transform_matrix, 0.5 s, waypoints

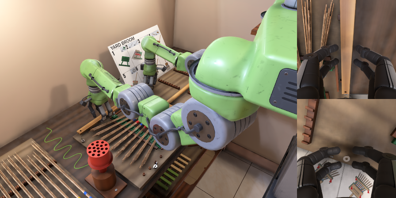R 654 -272 31, 0 0 -100, -43 90 0, 22, tips 18 -19 131, 18 19 131, -18 19 131, -18 -19 131. L 669 81 43, 0 0 -100, 100 0 0, 36, tips 19 26 147, 18 -26 147, -18 -26 147, -18 25 146. Base. Camera -34 554 748, 52 -61 -60, -77 -64 -2
right matrix: -0.903 -0.429 -0.001 0.654 -0.429 0.903 0.001 -0.272 0.001 0.001 -1.000 0.031; gripper: 0.022; thumb: 0.018 -0.019 0.131; index: 0.018 0.019 0.131; middle: -0.018 0.019 0.131; ring: -0.018 -0.019 0.131
left matrix: 0.000 1.000 -0.002 0.669 1.000 0.000 -0.003 0.081 -0.003 -0.002 -1.000 0.043; gripper: 0.036; thumb: 0.019 0.026 0.147; index: 0.018 -0.026 0.147; middle: -0.018 -0.026 0.147; ring: -0.018 0.025 0.146
base: 0.000 0.000 0.000

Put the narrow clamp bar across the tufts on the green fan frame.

right matrix: -0.903 -0.429 -0.001 0.654 -0.429 0.903 0.001 -0.272 0.001 0.001 -1.000 0.030; gripper: 0.023
left matrix: -0.001 1.000 -0.001 0.669 1.000 0.001 -0.003 0.081 -0.003 -0.001 -1.000 0.039; ring: -0.018 0.026 0.146
